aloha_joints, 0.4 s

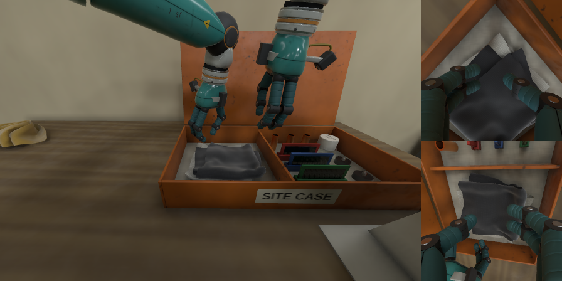R joints 93 54 -79 99 87 -74 -115, 507 -118 169, 19 8 -98, -98 -1 -20, 39, tips 0 -29 145, 12 28 147, -12 27 146. L joints 97 17 -90 51 -92 77 8, 583 11 90, 15 13 -98, 67 -74 1, 29, tips 0 24 146, 12 -23 147, -12 -22 146. Torso joints 485. Base. Head 0 28. Camera 199 0 270, 88 0 -47, 0 -100 0
[1.691, 0.292, -1.568, 0.890, -1.600, 1.344, 0.131, 0.23, 0.000, 0.024, 0.146, 0.012, -0.023, 0.147, -0.012, -0.022, 0.146, 1.623, 0.936, -1.386, 1.732, 1.518, -1.294, -2.004, 0.31, 0.000, -0.029, 0.145, 0.012, 0.028, 0.147, -0.012, 0.027, 0.146, 0.485, 0.000, 0.000, 0.000, 0.001, 0.489]

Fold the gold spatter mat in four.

[1.712, 0.432, -1.532, 1.131, -1.582, 1.337, 0.409, 0.30, 0.000, 0.028, 0.146, 0.012, -0.027, 0.147, -0.012, -0.027, 0.146, 1.623, 0.936, -1.387, 1.731, 1.518, -1.295, -2.004, 0.31, 0.000, -0.029, 0.145, 0.012, 0.028, 0.147, -0.012, 0.028, 0.146, 0.485, 0.000, 0.000, 0.000, 0.001, 0.488]
